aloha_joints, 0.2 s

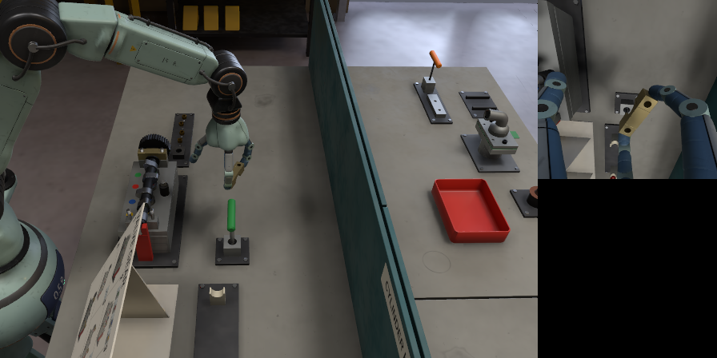R joints -16 19 94 -3 60 43, 478 132 180, 0 0 -100, 90 -44 1, 103, tips 0 -91 143, 40 17 149, -40 17 149. Torso joints 285. Base. Camera 497 -758 977, 6 73 -68, 100 -6 3
[-0.274, 0.332, 1.642, -0.044, 1.042, 0.746, 0.72, 0.000, -0.091, 0.143, 0.040, 0.017, 0.149, -0.040, 0.017, 0.149, 0.285, 0.000, 0.000, 0.000]

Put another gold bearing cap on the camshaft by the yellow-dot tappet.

[-0.265, 0.219, 1.784, -0.037, 1.024, 0.979, 0.62, 0.000, -0.090, 0.143, 0.020, 0.015, 0.146, -0.020, 0.015, 0.146, 0.285, 0.000, 0.000, 0.000]
